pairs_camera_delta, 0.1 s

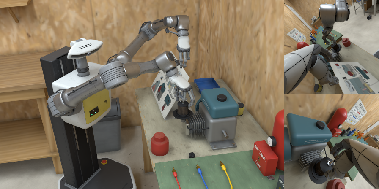R 215 34 1549, 5 87 49, 70 32 -64, 64, tips 12 12 134, 26 91 135, 7 92 135, -11 44 71. L 225 -181 1729, 5 87 50, -5 -50 87, 65, tips 12 -10 134, 25 -91 135, 7 -92 135, -11 -44 71. Base. Camera 1045, -5 -86 -50

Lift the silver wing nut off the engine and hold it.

R: position x=-4 y=-3 z=+7 rotation rx=+0.1 ry=-0.1 rz=+0.1 grip=-17 thumb thumb_x=+1 thumb_y=+9 thumb_z=+0 index index_x=+0 index_y=-10 index_z=+0 middle middle_x=+0 middle_y=-11 middle_z=+0 ring ring_x=+0 ring_y=+0 ring_z=-1 | L: position x=+0 y=+0 z=+0 grip=+1 thumb thumb_x=+0 thumb_y=+0 thumb_z=+0 middle middle_x=+0 middle_y=+0 middle_z=+0 ring ring_x=+0 ring_y=+0 ring_z=+0 | base forward=+0 left=+0 turn_left=+0.0
